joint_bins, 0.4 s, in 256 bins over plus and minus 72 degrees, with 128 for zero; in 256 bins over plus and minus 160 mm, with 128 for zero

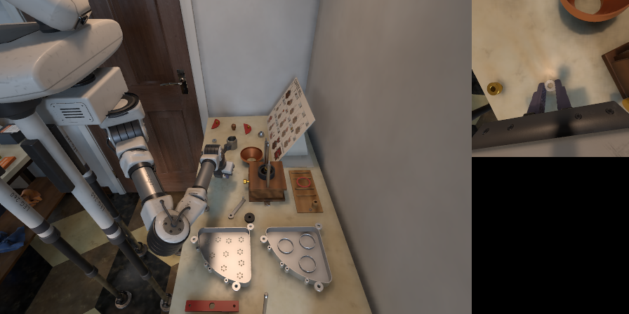R joints 64 76 -117 143 -123 64 8, 513 136 15, 9 36 -93, 97 -25 0, 19. Torso joints 666. Base. Camera 622 -595 786, -5 74 -67, 100 2 -5

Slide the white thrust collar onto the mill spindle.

127 132 139 131 137 132 132 0 128 128 128 128
